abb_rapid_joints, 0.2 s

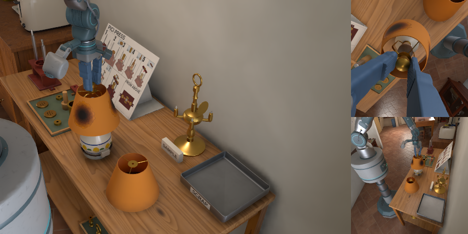R joints -20 41 112 0 27 -83, 505 172 299, 0 0 -100, -98 -21 0, 25. Torso joints 414. Base. Camera -142 -660 948, 65 47 -59, 62 -78 7
MoveAbsJ [-19.8,40.5,112.1,0.5,27.1,-82.7], vmax, fine, tool0;
g_MoveTo 25.2;
Set_torso [414.1];
Set_base [0.0,0.0,0.0];

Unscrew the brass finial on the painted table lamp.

MoveAbsJ [-19.3,40.9,111.8,-0.6,27.4,-111.7], vmax, fine, tool0;
g_MoveTo 0.3;
Set_base [0.1,-0.1,0.0];
